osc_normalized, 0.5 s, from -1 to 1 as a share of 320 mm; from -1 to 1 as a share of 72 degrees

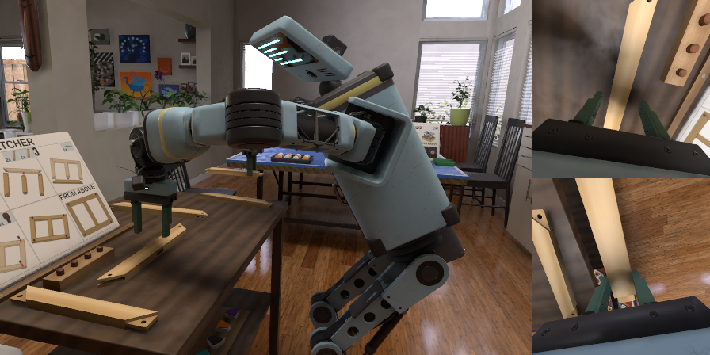R 399 -290 904, 1 -1 -100, -14 -99 0, 37. L 543 344 882, 1 0 -100, 99 -14 1, 63. Base. Camera 192 1168 1201, 10 -97 -21, -99 -11 3

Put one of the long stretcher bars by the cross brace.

[0.000, 0.000, 0.000, 0.000, 0.000, 0.000, 0.99, 0.001, -0.003, -0.117, 0.006, 0.002, 0.000, -0.15, 0.000, 0.000, 0.000]
